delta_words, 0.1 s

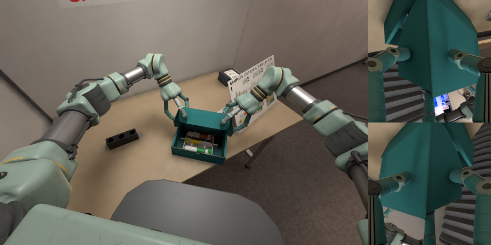R 183 482 405, -60 78 -19, 20 -9 -98, 67, tips 0 -40 146, 37 22 147, -36 21 148. L -7 482 450, 45 78 -44, 61 9 79, 66, tips 0 40 147, 36 -21 147, -35 -22 147. Base. Camera 666, 0 77 64, 100 0 0

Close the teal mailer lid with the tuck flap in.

R left 7 down 2 near 1 tipaway 3 cw 2 tipleft 7 open 1t500500500i500500500m500499500 L right 6 down 4 near 3 tipnear 1 ccw 2 tipright 7 close 1t500500500i500500501m501502500 B500500500
